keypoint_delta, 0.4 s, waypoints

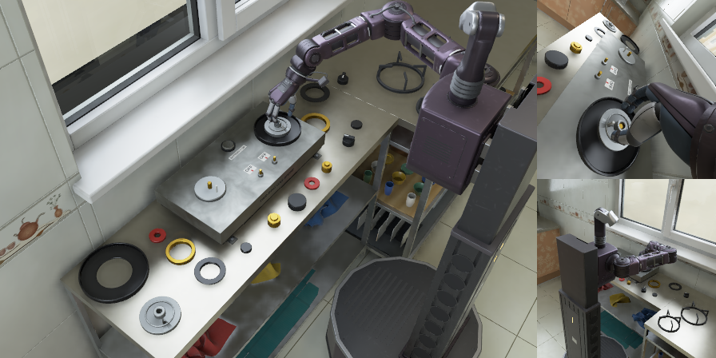R 43 1106 1252, -1 100 0, -82 -1 -58, 40, tips 12 13 105, 20 65 105, 6 66 105, -8 35 50, -19 34 45. Base. Camera 1232, 0 74 67, 100 0 0

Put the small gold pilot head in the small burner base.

R621557422500500508501501492t501499500i500500500m500500500r500499506l501499504 B500500500
